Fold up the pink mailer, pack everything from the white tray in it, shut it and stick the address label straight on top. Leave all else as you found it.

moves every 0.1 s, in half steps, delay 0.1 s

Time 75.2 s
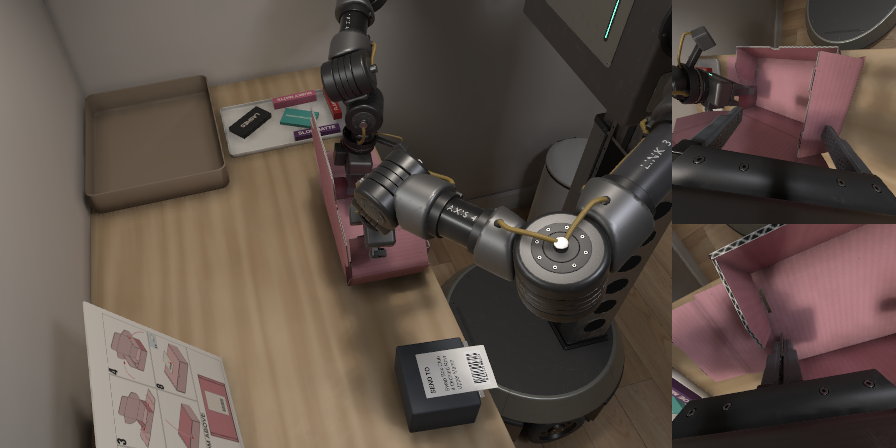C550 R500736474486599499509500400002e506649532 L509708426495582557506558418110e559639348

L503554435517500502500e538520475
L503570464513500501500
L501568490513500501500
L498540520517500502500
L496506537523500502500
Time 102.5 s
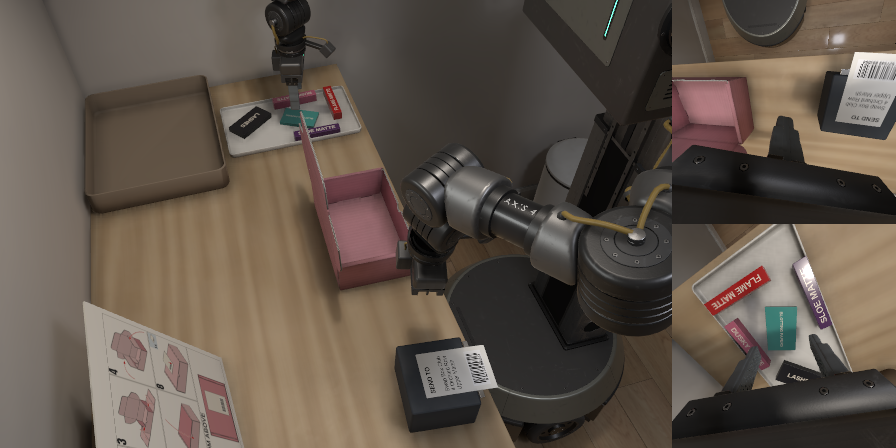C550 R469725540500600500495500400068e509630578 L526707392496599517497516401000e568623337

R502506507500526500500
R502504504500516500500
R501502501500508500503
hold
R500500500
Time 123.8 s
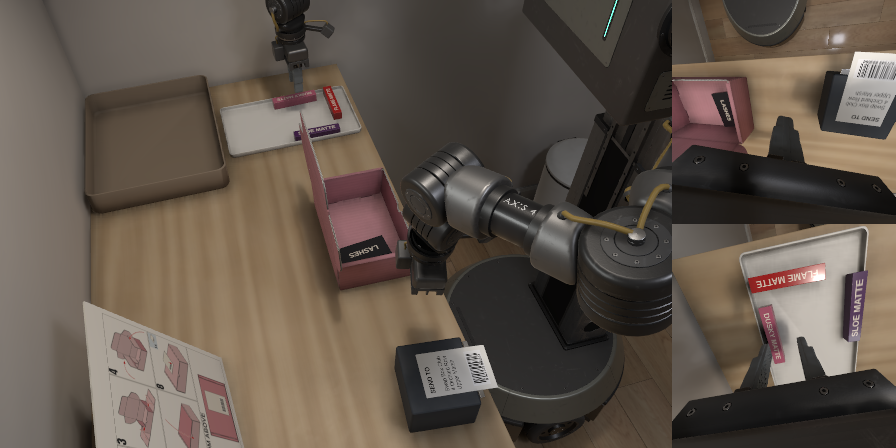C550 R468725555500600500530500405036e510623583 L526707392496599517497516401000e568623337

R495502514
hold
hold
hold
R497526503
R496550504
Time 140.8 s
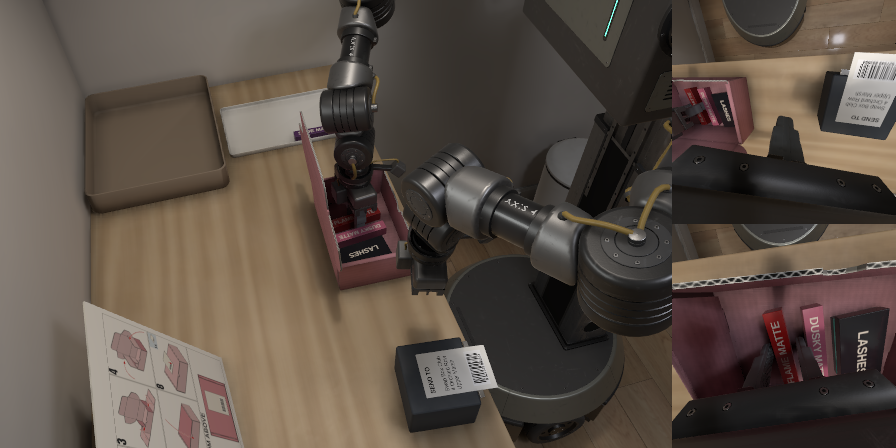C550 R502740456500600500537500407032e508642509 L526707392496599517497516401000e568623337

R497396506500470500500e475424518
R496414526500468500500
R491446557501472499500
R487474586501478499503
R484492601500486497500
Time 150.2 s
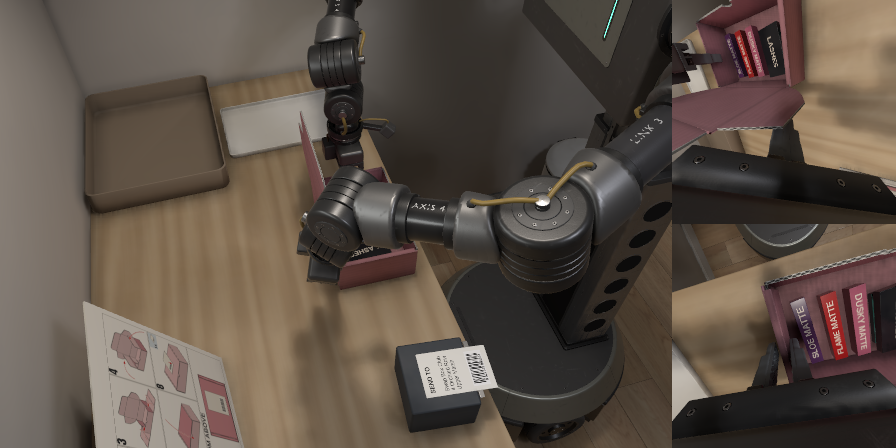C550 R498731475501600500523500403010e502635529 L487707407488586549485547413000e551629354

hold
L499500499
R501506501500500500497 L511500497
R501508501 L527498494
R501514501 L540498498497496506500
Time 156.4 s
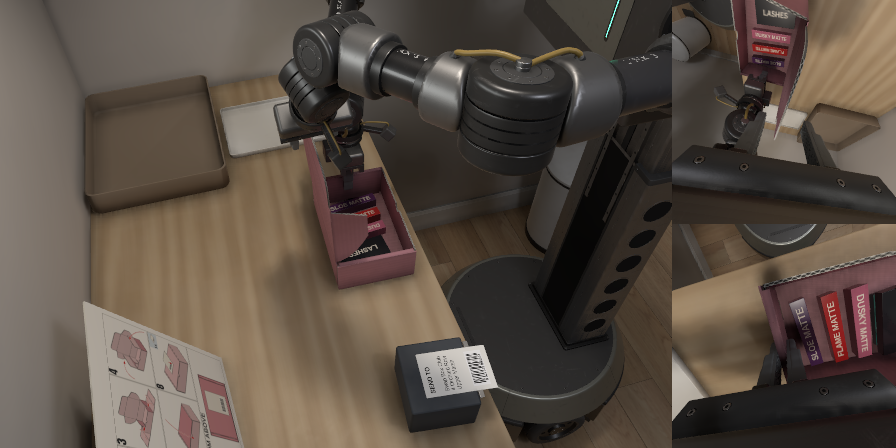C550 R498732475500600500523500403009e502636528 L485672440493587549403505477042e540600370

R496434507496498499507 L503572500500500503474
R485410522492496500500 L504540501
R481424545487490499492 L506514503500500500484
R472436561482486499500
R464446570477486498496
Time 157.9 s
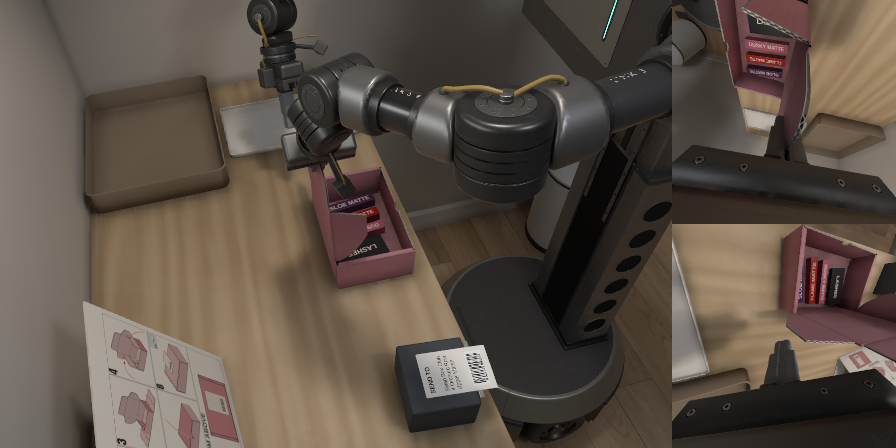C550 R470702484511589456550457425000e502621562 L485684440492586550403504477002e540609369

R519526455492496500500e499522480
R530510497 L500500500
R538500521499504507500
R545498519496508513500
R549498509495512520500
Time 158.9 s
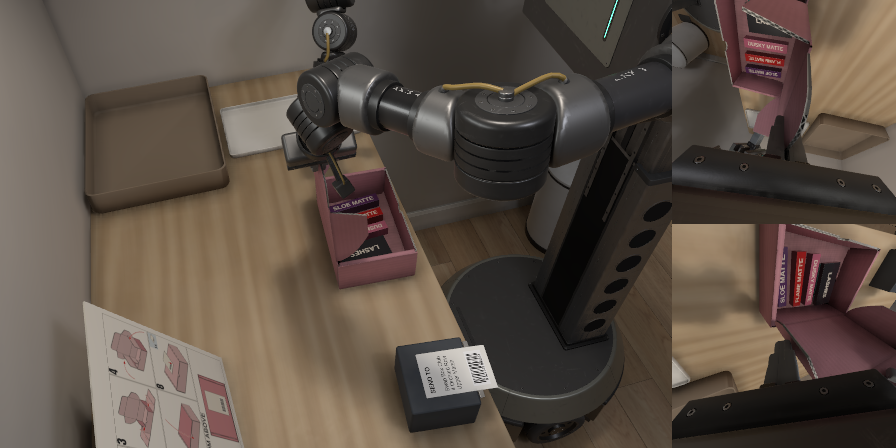C550 R487705476482583447552462423000e507632572 L486684440493587550402504479002e539609369

R520516454493516529500
R512516448493516529500
R500516449493516529500
R491516451493516529500
R484514458493516529500
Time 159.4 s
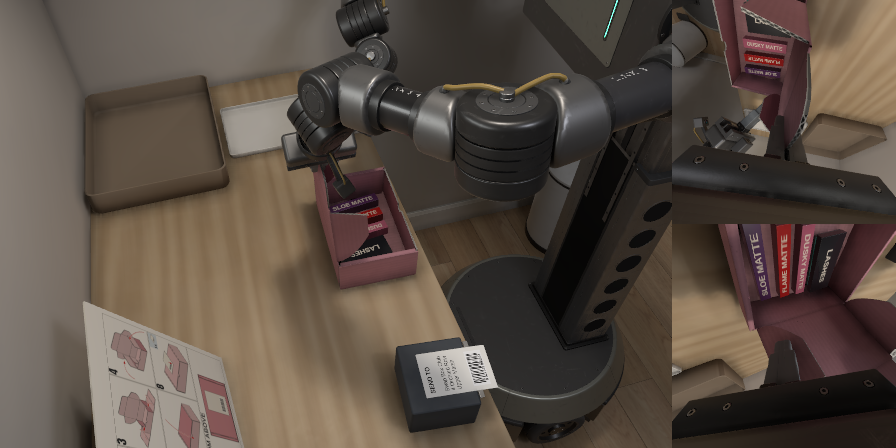C550 R490709464455572447548470418000e508643566 L485684440492587549403504478002e539609369

R479512467493514526500e513546471
R478508477494512522500e507530474
R479502484495510517500
R485500489498508511500
R488500492
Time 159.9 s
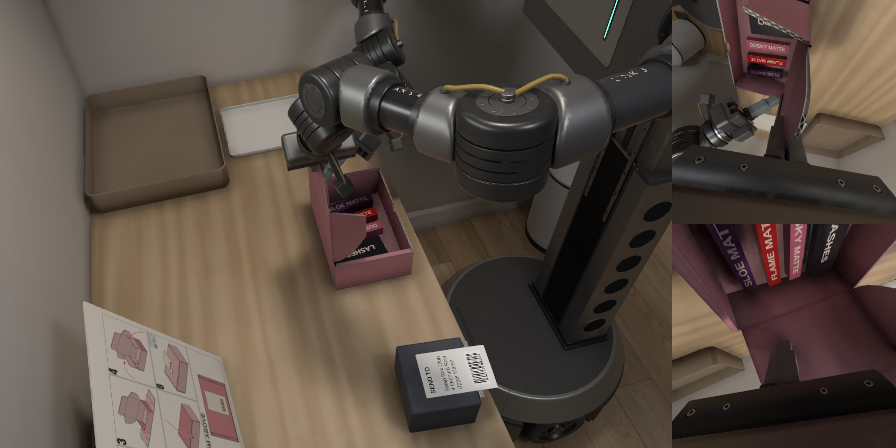C550 R485711458437559450544474414000e510653559 L485684440491587549403503477002e540609369

hold
R501498501500498500500
R536490517506488503500
R570480533510478504500
R578480539514472505500e501474544
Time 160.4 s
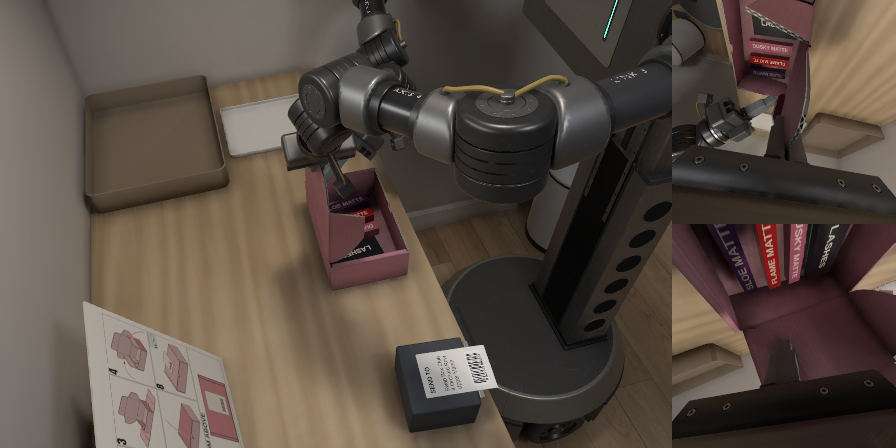C550 R488710459437559449548478415000e510653559 L485684440491586550403503477002e540609369

R565488535514470505500e498470538
R545496528517468505500
R531504525517466505500
R524504524519466506500
R525506526519466506500
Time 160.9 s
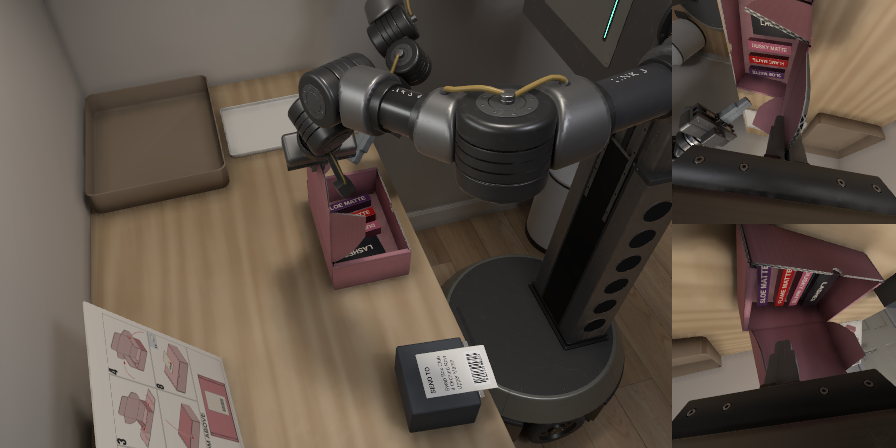C550 R501708467449564442570491429000e510646569 L485684440492586550403504477002e540609369

R525504526517466505500
R525504526517466505500
R525504526517466505500
R525506526517466505500e493460507
R525506526519466503500e492460506
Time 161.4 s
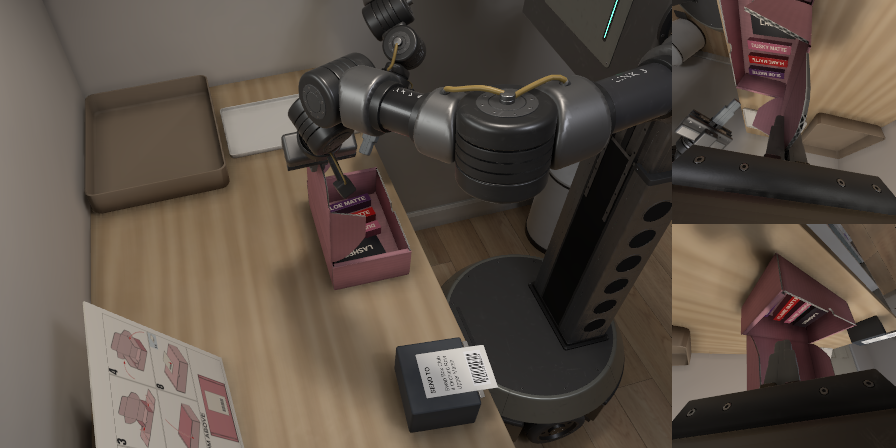C550 R508709474464571439588505453000e510638575 L485684440491586550403503477002e540609369

R522504526520466505500e492462503
R514508521519468506500e491468498
R501510514517468505500
R486516506517466505500
R476518503517466505500
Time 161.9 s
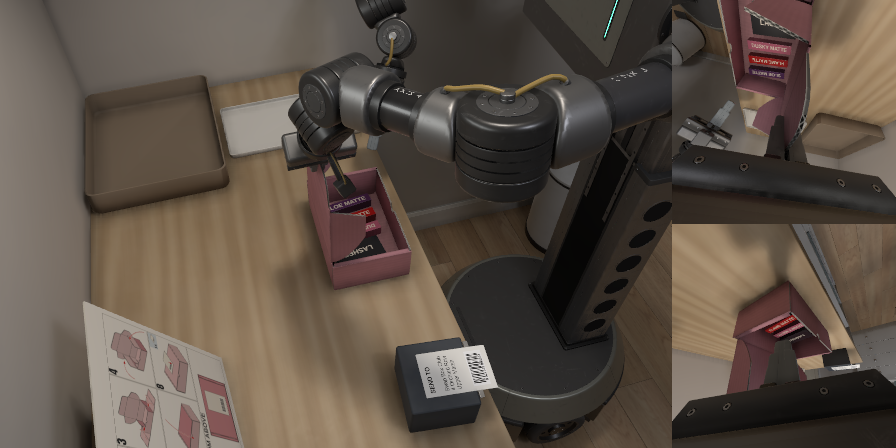C550 R511711479478579442597515482000e508629575 L485684440491586549403503477002e540609369

R474518498517470505500
R477514498514474505500
R484510499510482504500
R490506502506490503500
R496502502503496500500
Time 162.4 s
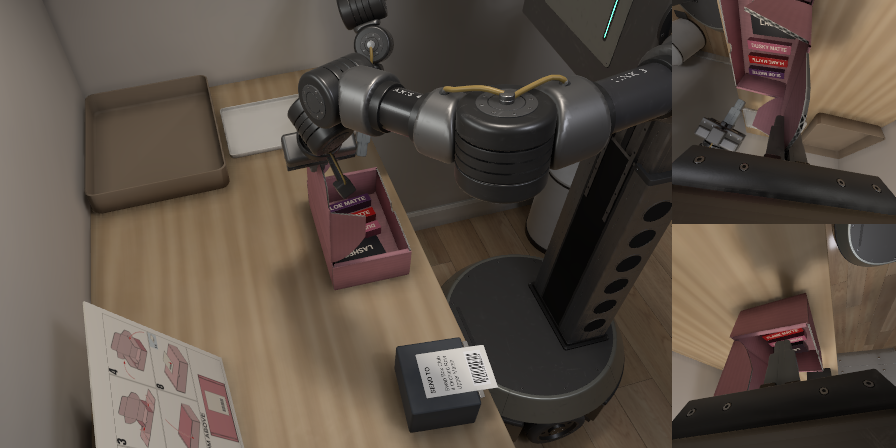C550 R505715479487585448598519506000e505624569 L485684440491586550403504477002e540609369

hold
hold
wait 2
L503498500
L504496501
hold
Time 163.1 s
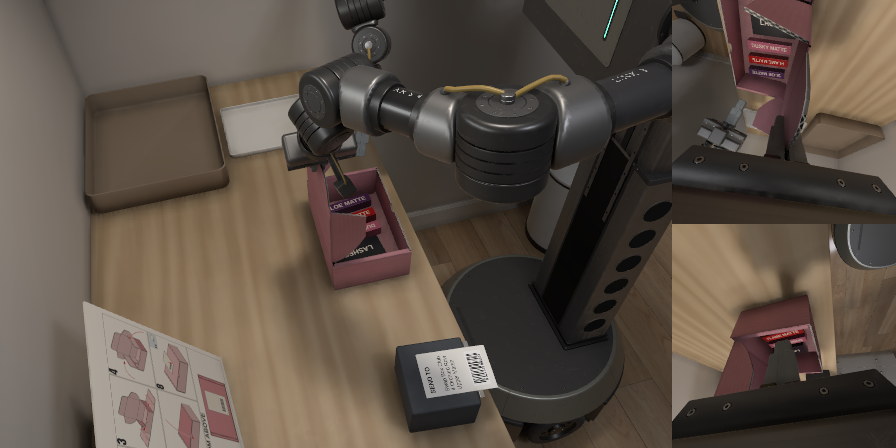C550 R505715479488585449598519508000e504624569 L485684440491586550403503477002e540609369

hold
hold
R493524499500498500500
R486546498500496500500 L501498499499500501500
R489554498e502536489 L503500500497500516500
R496542499e502528491 L506500500493500529500
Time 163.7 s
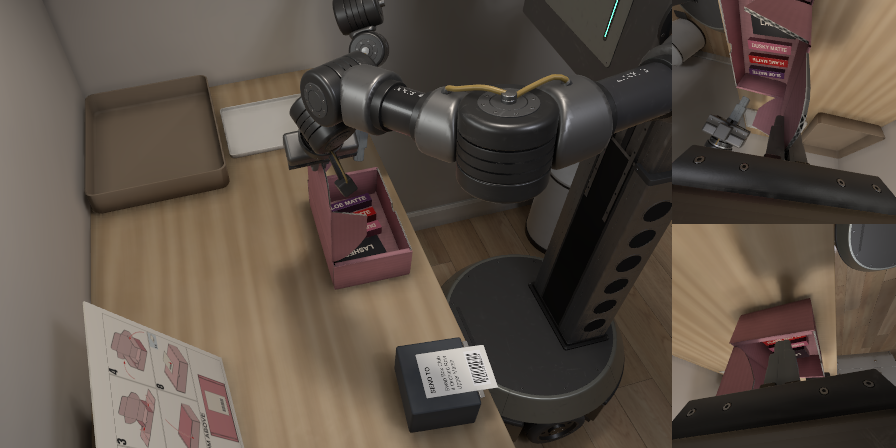C550 R504719479488585449598519509000e505627568 L486684440491587549403503477002e540609368

R500526500e501516496 L510498501490500537500
L510498501491500540500
L507498501491502540500
L504500501491502540500
L504502501491500540500
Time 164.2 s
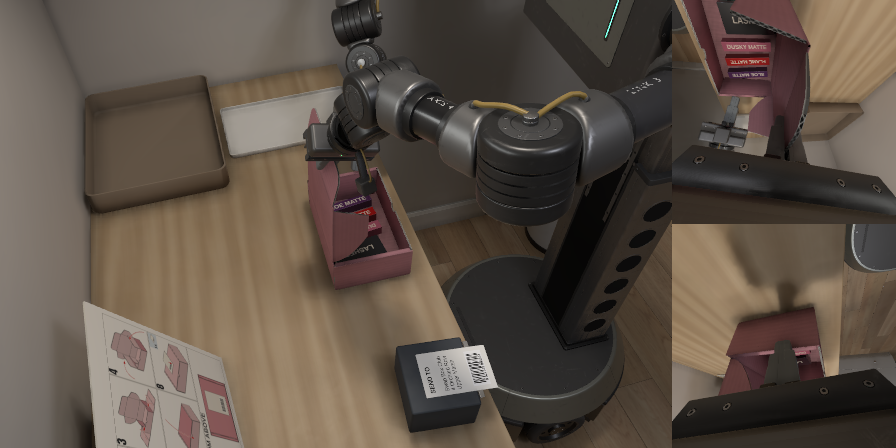C550 R503724478488584448598519509000e505630567 L488684441465583543406472478002e544610361

R501508501501500501500 L506502500492500541500
L504502498492500541500
L504502501492500541500e512534481
L501502501491500543500
L503502503491500543500
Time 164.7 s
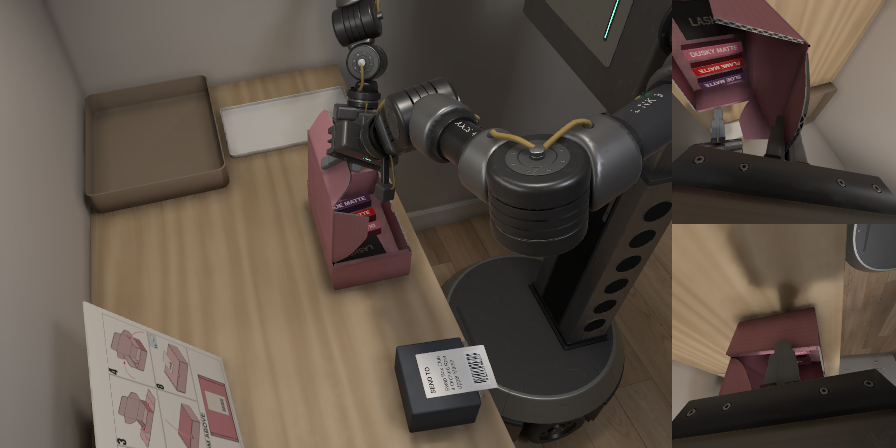C550 R503724478487584448598520509000e505631567 L489685441439570537421441482002e547617356

L503502503492500541500
L504502501492500541500
L503504500493498540500e536594487
L503504500495498538500e540608498
L500504500493498537500e547628513
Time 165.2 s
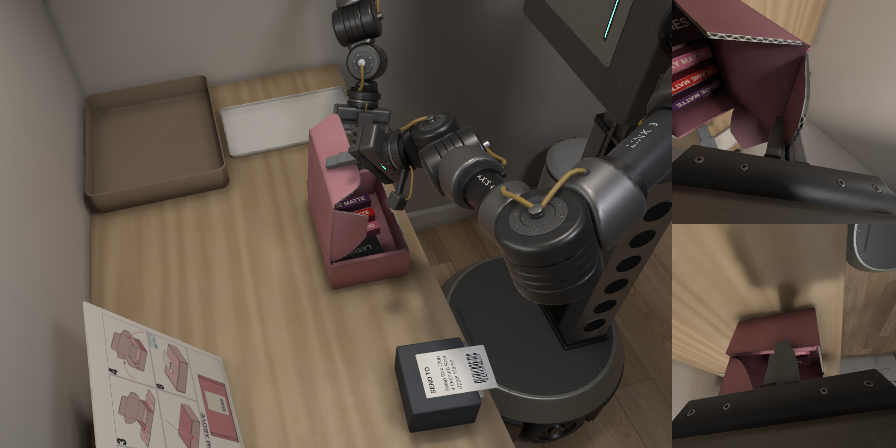C550 R503724478487584448598520509000e505631567 L491686442419548533446417489002e554635352

L499504501492498541500
L499506499494498543500
L499506499492498544500
L497504500491498543500
L499504501491498543500
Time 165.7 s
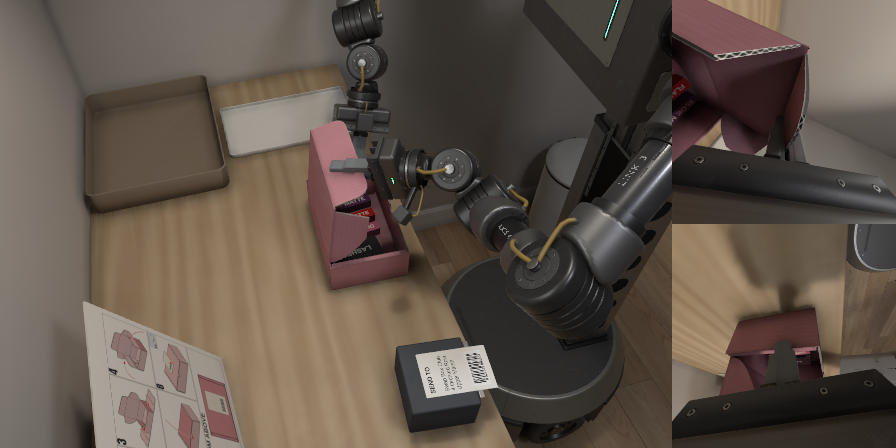C550 R503724478487584448597520509000e505631567 L492687441407521531476403495002e564661357

L499504501492498541500
L500504503492498541500
L500506503492498541500e527552536
L500506503492498541500e531552534
L499506501492498541500e533550535
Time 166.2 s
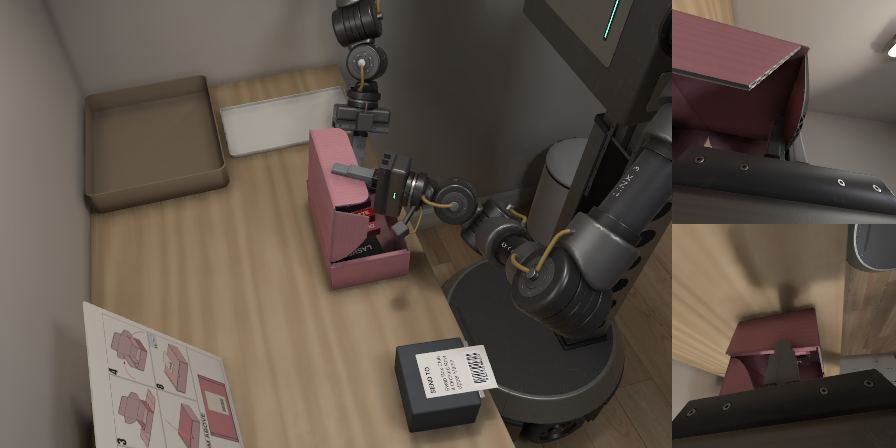C550 R503724478487584448598520509000e505631567 L492689442405490530512401503002e570675366

L497506500492498539500e532546540
L497504500492498539500e530546544
L497504500492498539500e531546549
L499504501494498530500
hold
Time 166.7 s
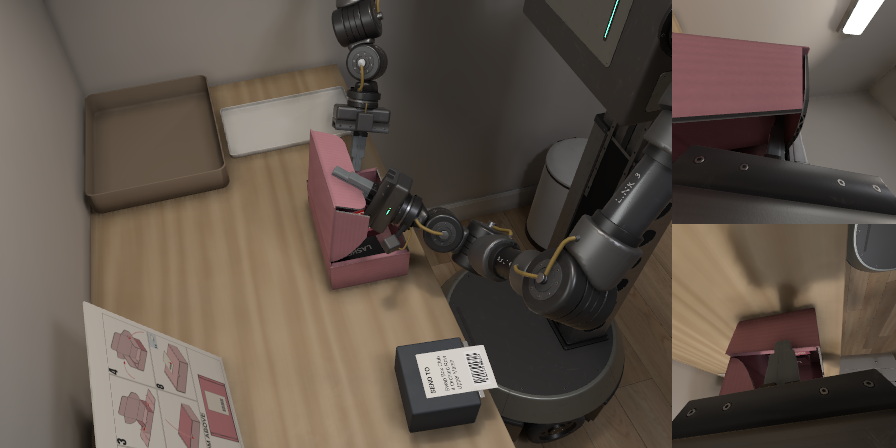C550 R503724478487584448598520509000e505631567 L492690442414460532545411511002e578686375

hold
hold
L499498501504498487515
L501496501507496474523
L510498504508496467500
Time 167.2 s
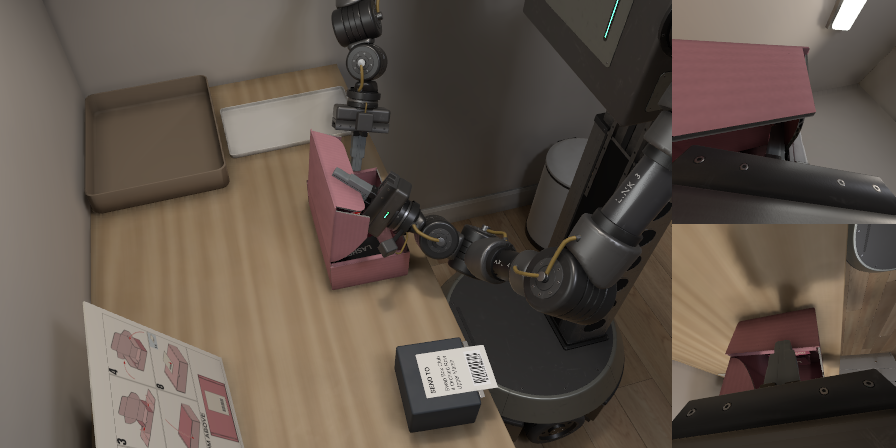C550 R503724478487584448598520509000e505631567 L492690442415458532547413511005e579687376

L522502506508498467511
L531502507508498467500
L541502508508500467496
L565502505507500471500
R503502506 L586508497505500477490
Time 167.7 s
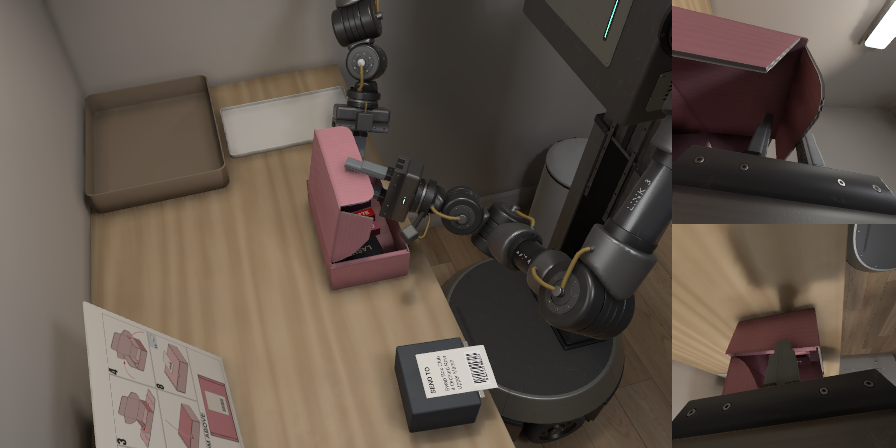C550 R503724478488584447598520509000e505631567 L498690443406482528520402505030e583686369

R508466515 L575524477507498474500
R510426525504500498514 L549540455507496469493e538490456
R494400519510498498510 L531550445508496464500
R481400509518496498520e482392475 L528552442510496463495
R470400497524496497500e482380451 L525556439510496463500
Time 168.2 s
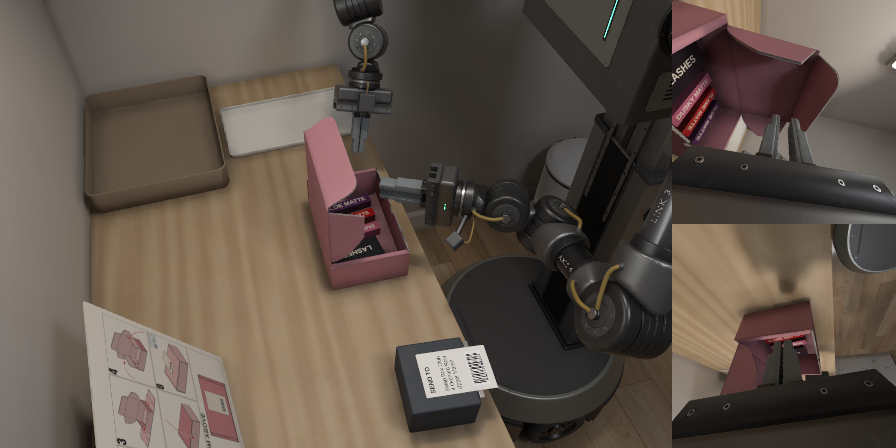C550 R503712482489586450598519510009e505621571 L514697436404506526493400499014e594685359

R467398495525496496517e489382444 L521560441508498461493
R466396496527496494500e497386443 L513570441508498461500
R464396495528496496511 L503570446508498464500
R465406482528496496500 L500550465506498476500
R467416462527496494511
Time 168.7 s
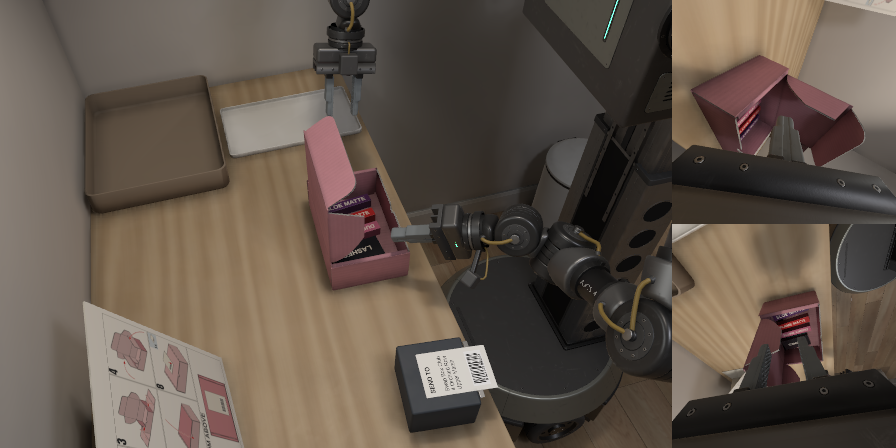C550 R495687481493595469598513517042e503593558 L518713422410535525462408490000e597674345

R469426442525496496500 L500504500500500497500
R471438428524496497506 L500498500
R479472413521498498500e514472356
R484506404518498498507
R488522406515498498500
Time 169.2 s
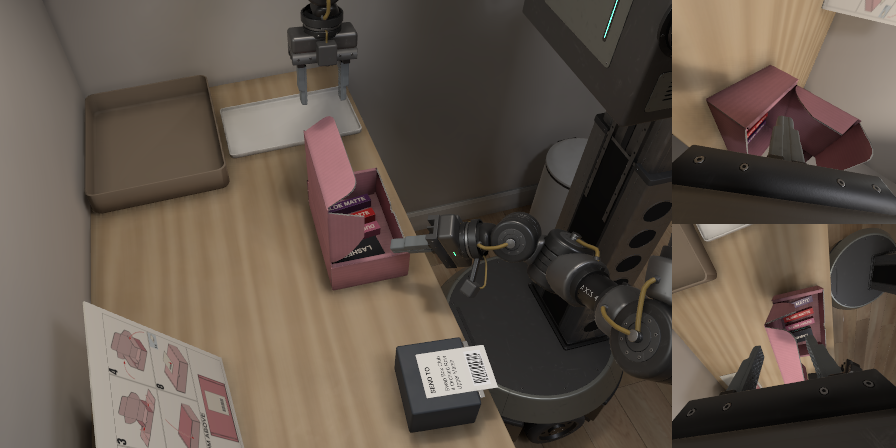C550 R488671466497599489597505522059e505578530 L518716420411539525458410490000e597672344

R492522420513498498500
R493514445508498500500
R496508469504498501500
R498502487
R500502497
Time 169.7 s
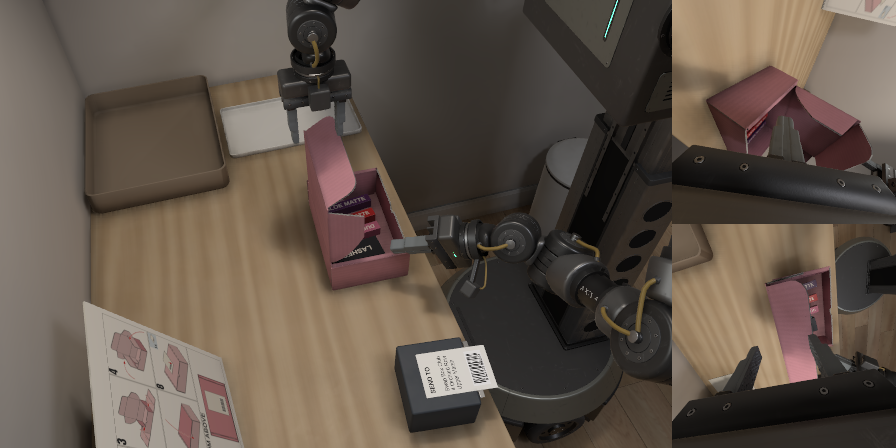C550 R486675448499600499597501524066e510583503 L518716420411539525457410489000e597672344

hold
hold
hold
R492514500501502496494 L493516499
R484526499502502491492 L487532499
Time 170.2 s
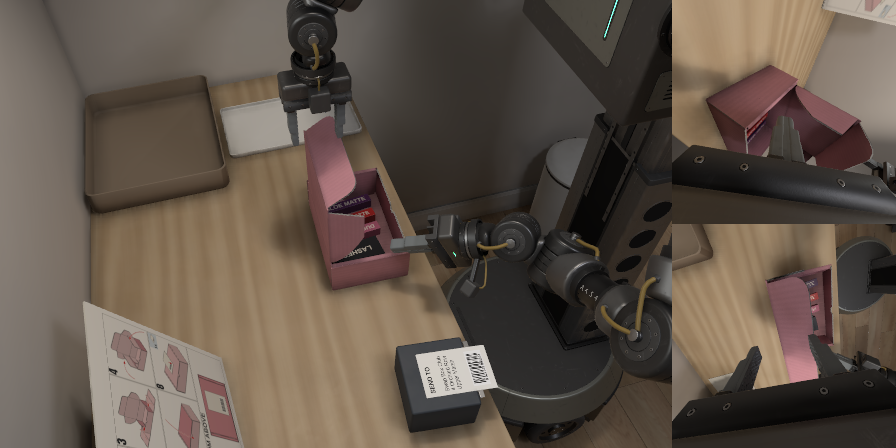C550 R486675448498600499597502525066e510583503 L518716420411539525458410490000e597672344

R490532499502500491500 L489540498
R500528500503500494494 L496534499
R510530504504500490500 L500518500
R514532505505500486495 L503508500
R516538503505500480500
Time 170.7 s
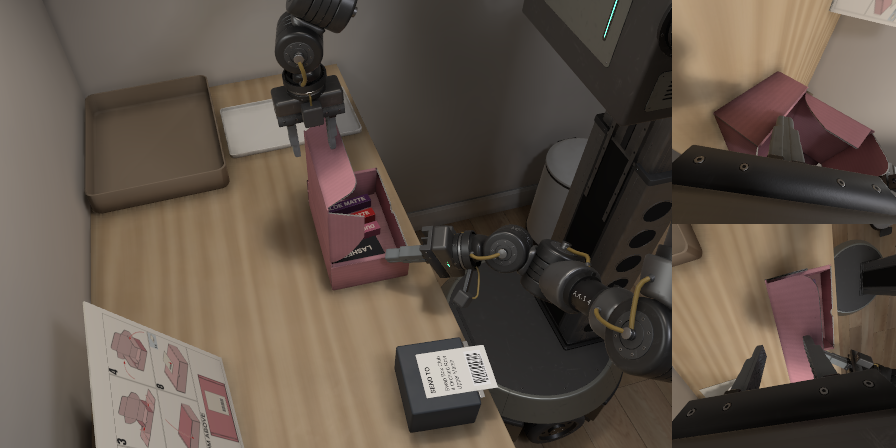C550 R485682448506600502597494524052e510590498 L516722419411538525458410489000e597674346

R514540505505500477500
R513542504507500474500
R512542505507500474500
R513542504506500476500
R514542505505500480500
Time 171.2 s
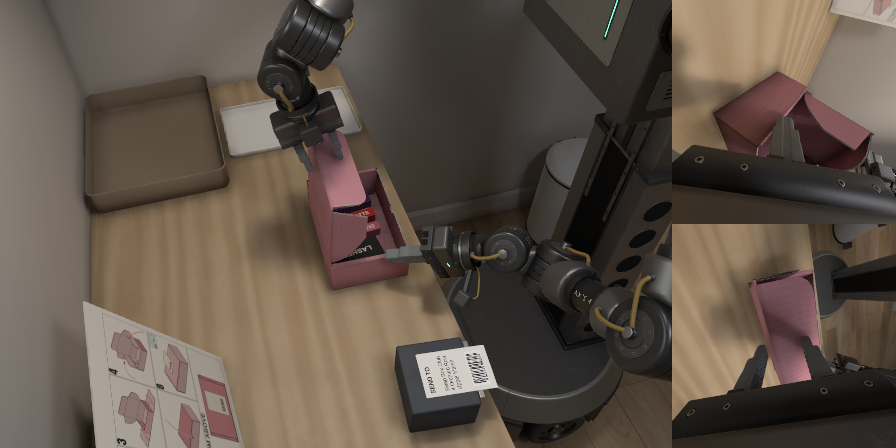C550 R489691449527596507593473523047e513602489 L516722419411538525459410489000e597674346

R520538508501500499500e488510516
R526528510497500521500e458478573
R527516509493500534497
R526514507490498537500
R527518506490498537509
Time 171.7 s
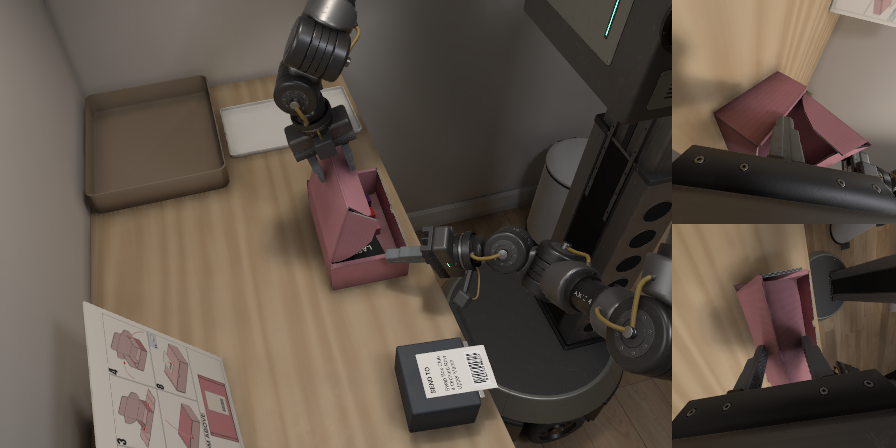C550 R495699451522597506595477523048e509604495 L516722419411538525459410489000e597674346

R530520506490498534500
R529522504492500533500
R527526506492500533500
R524528506490498534500
R522530506492498533500e505514486
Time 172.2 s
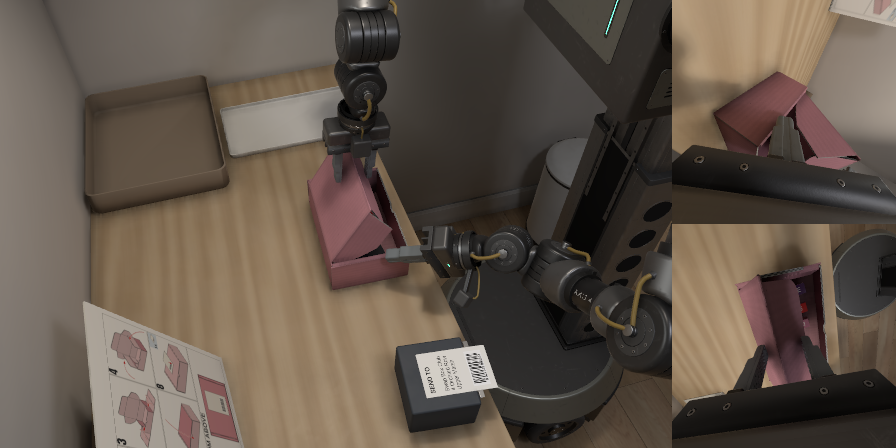C550 R502704452490600498597510523047e505604505 L516722420411538525459410489000e597674346

R520532505493500534500e511518470
R517534505493500534500e515526460
R513536504493498534500
R513536504493498534500e519550452
R510538504493500534500 Le493494499
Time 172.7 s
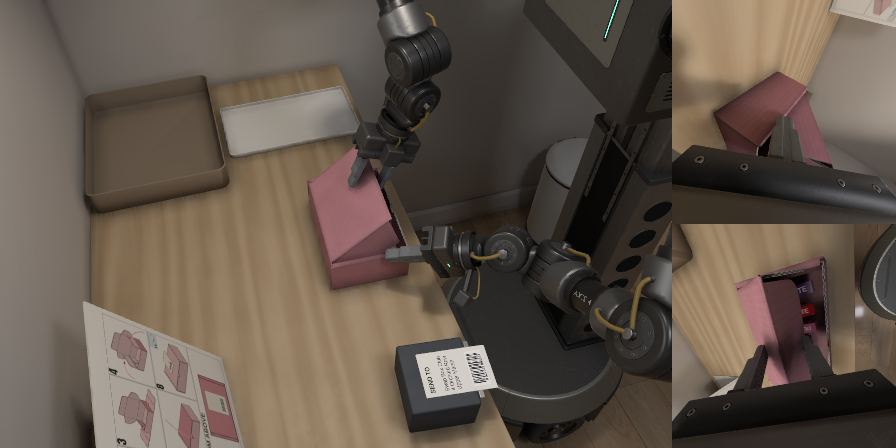C550 R507712453460591490589541521047e507609498 L516722420411538525459410489000e597675346

R509538502493500531508
R509530502498498514500
R513522504504498493522
R516516506509500473500
R519514509510502463515
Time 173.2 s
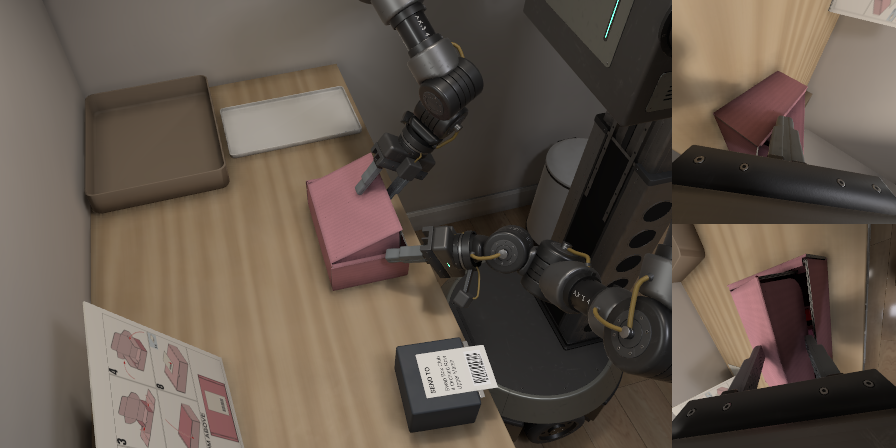C550 R510719454445583486580556520062e512619490 L516722419411538525459410489000e596674346

R522516509511500458500
R520518508512498460500
R513516504511498461500
R509514502510500463500
R504512501507500466500
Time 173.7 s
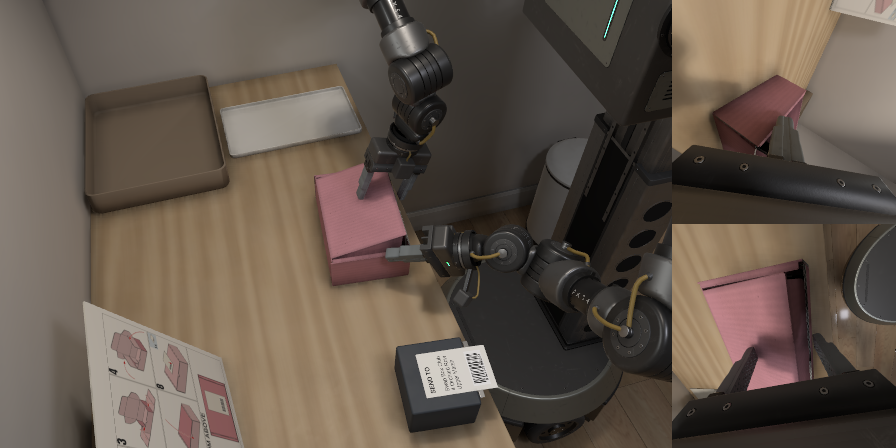C550 R515721455474596494594526523078e506618501 L516722420411538525458410489000e596674346

R503514500507500469500e495506514
R501516501506500476500
R500516500506500481500
R500512500
hold
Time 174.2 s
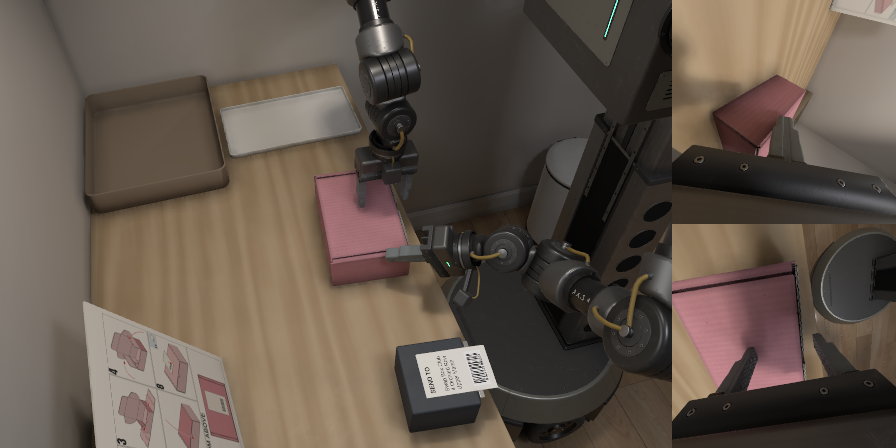C550 R516724456498600499597502524077e505620505 L516722420411538525458410489000e596674346

hold
R482470502500502497486 L517480475496496502514
R462440506500504497461 L537456453493494507513
R435432506500508500500 L554446438494492513500
R421450504500508500460 L563456433491490516510
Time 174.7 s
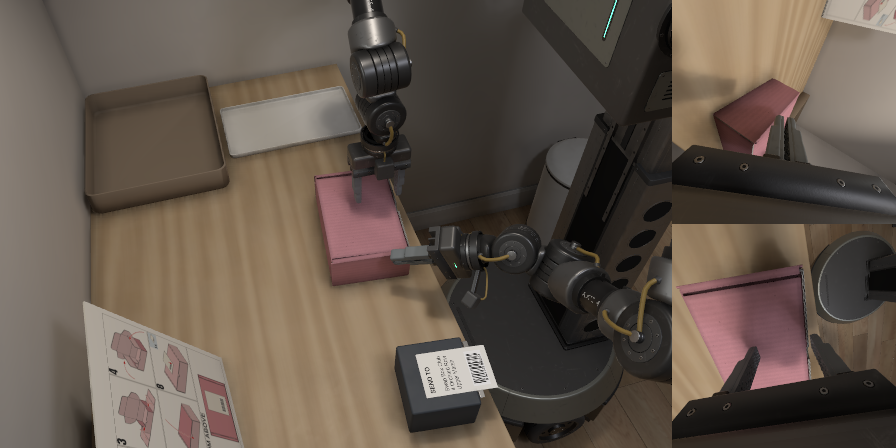C550 R512719456500600500597500523063e504616507 L519718415410537523460409490010e600673343

R415460501500508500464 L567462429490488517500
R422468500500506500500e501472499 L567464429492488517513
R446478500500504500500 L567468429494490516500
R469488499 L567474426494490516505
R487494499 L569476424492490515500
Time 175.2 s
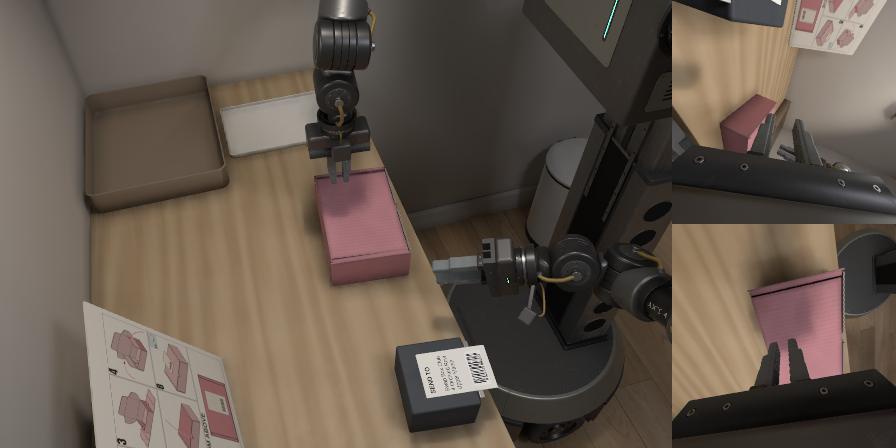C550 R494709457500600500599500517013e503608509 L536709398404526513473404494026e619668336

L569476427494492513505e577460478
L563478433495494512500e578460482
L555482442496494510500e569464487
L539486457496496507500e546474494
L523492475497496506500e530486497
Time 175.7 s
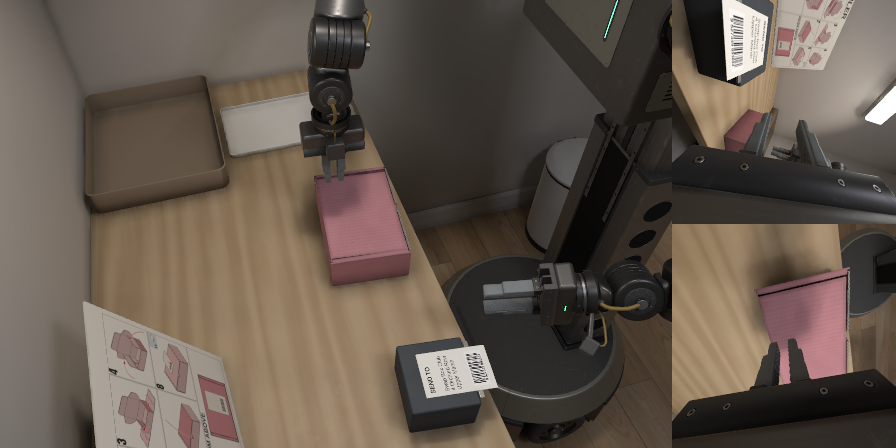C550 R492708456500600500599500517013e503608509 L552703381401516505484401497036e637658330

L508496488
hold
L500500500500500500500
hold
hold
L509528484
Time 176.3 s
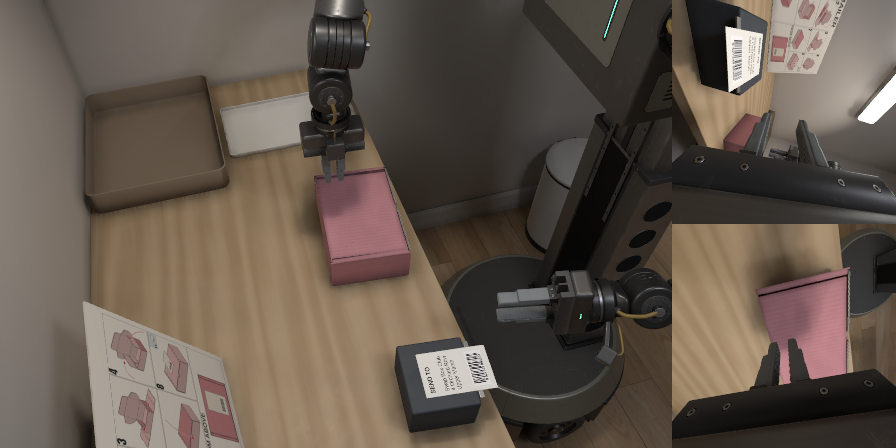C550 R492708456500600500599500517013e503608509 L555702377401514503486401498036e641656330

L520554466
L526570456e517512510
L523570456500500500496e523518516
L509568460e514524518
L491562465500500500494
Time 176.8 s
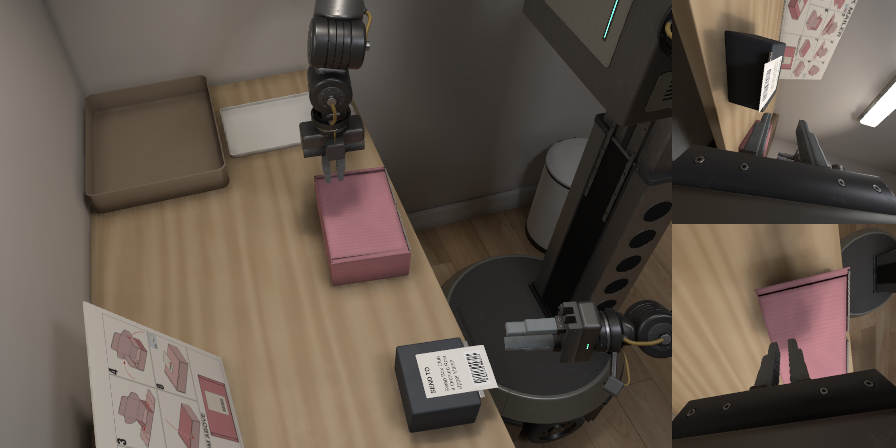C550 R492708456500600500599500517013e503608509 L560715369401513504487401498036e644659332

L472542477
L461518486500498497500
L460504493500498497500
L464500495500498500479
L477496498500500500500
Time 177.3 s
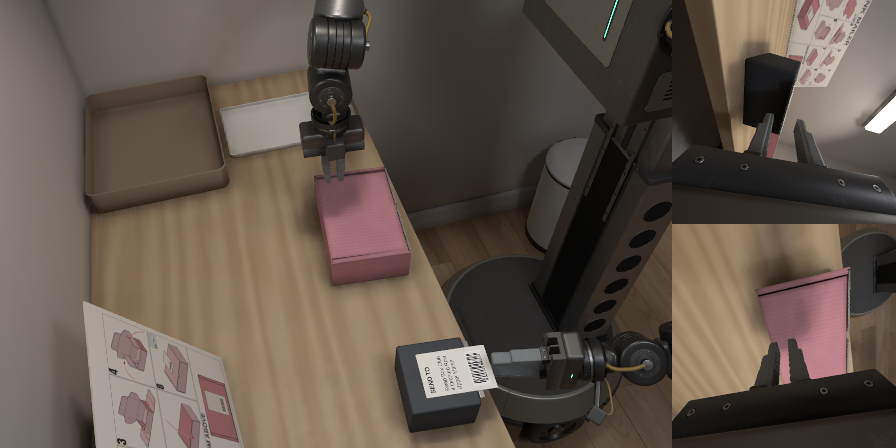C550 R492708456500600500599500517013e503608509 L553723364401514503486401498030e641663334

L490492499
hold
hold
hold
L501498501500500500492
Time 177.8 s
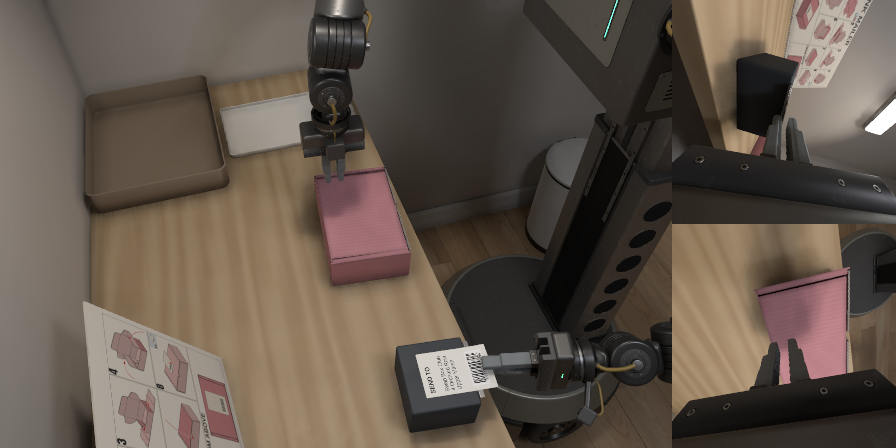C550 R492708456500600500599500517013e503608509 L550723363401514503486401498008e640663334

hold
L500500500
hold
hold
hold
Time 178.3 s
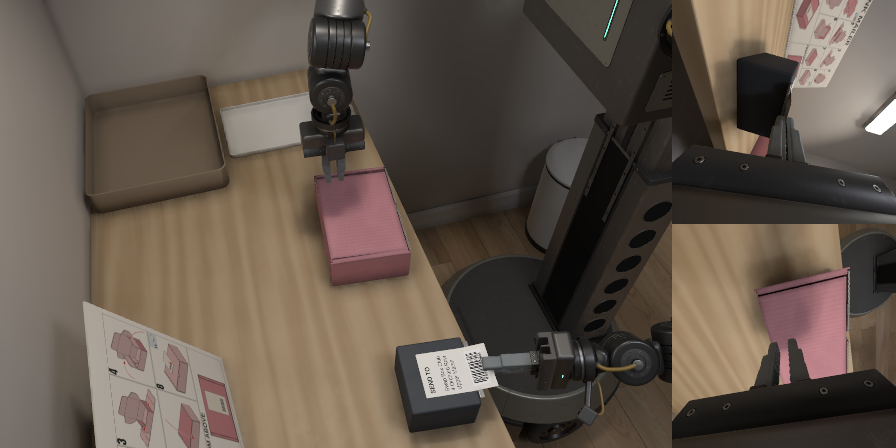C550 R492708456500600500599500517013e503608509 L550723363401514503486401498000e640663334

L510458501
L522420509
L525420541
L514446577
L496466596500500500500
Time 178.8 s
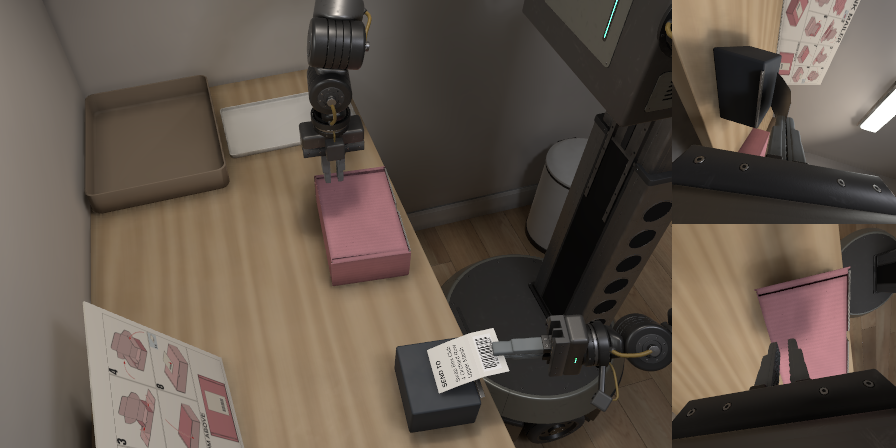C550 R492708456500600500599500517013e503608509 L553711366401514503486401498000e643656330

R499500501 L478480599e485558532
L461490597
L451496593500500500500
L445498593501500499500
L445500596
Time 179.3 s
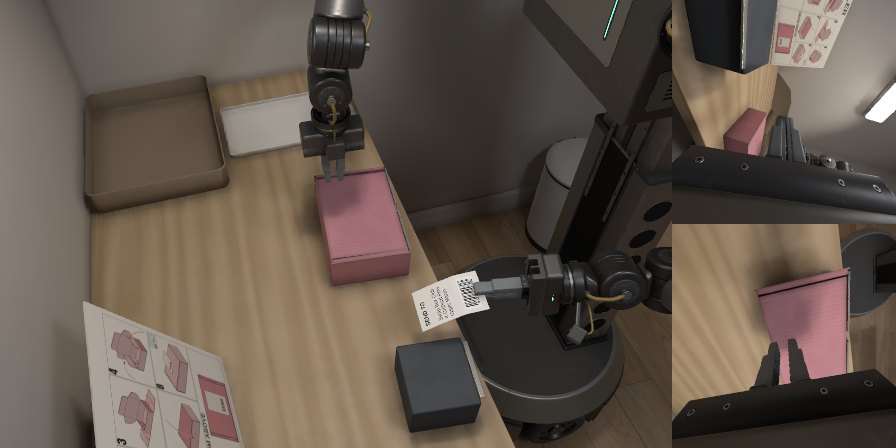C550 R492708456500600500599500517013e503608509 L547706390401514503485401498000e639671339

L447500595e454576572
L446500592500500497500e450572576
L446500592e449566580
L445500593e449562589
L447500595e449554592
